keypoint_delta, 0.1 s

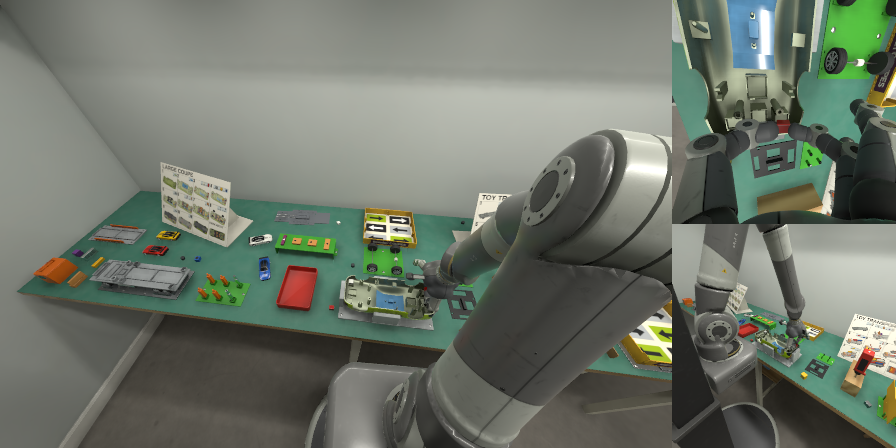R 316 716 390, 3 96 27, 13 -28 95, 11, tips 0 -19 158, 30 95 176, 0 15 160, -30 96 176. Base. Camera 811, 0 71 70, 100 0 0

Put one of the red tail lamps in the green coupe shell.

R500502501501497509499503489t500504498i500500500m500493497r500500500 B500500500
